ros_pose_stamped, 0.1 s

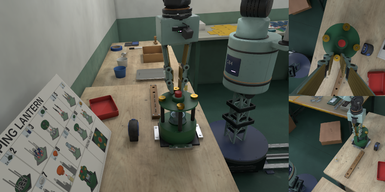R 737 396 181, 0 0 -100, 98 -18 0, 24. Base. Camera 1049 998 525, -26 -83 -49, -94 33 -6
pose: {position: {x: 0.7375, y: 0.3962, z: 0.1810}, orientation: {x: -0.767, y: -0.642, z: 0.002, w: 0.001}}
gripper: {position: 0.0235}
base: {forward: 0.0000, left: 0.0000, turn_left: 0.000}

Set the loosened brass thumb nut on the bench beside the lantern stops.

pose: {position: {x: 0.7376, y: 0.3961, z: 0.1809}, orientation: {x: -0.634, y: -0.774, z: 0.002, w: 0.001}}
gripper: {position: 0.0210}
